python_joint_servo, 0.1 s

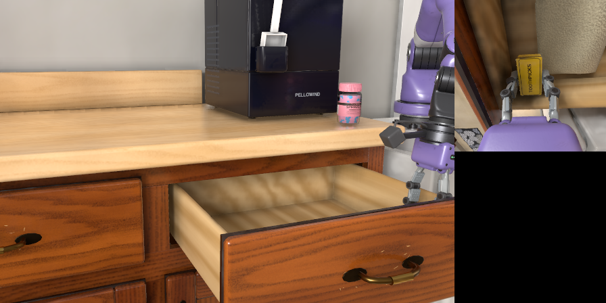R joints -52 45 98 9 31 47, 257 272 814, 17 0 -99, 0 -100 0, 39. Camera 785 763 1061, -37 -90 -22, -93 38 0
arm.servo_j([-0.910, 0.787, 1.707, 0.157, 0.534, 0.825])
arm.gripper.move(0.039)

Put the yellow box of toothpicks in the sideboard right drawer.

arm.servo_j([-0.911, 0.805, 1.700, 0.155, 0.524, 0.828])
arm.gripper.move(0.036)
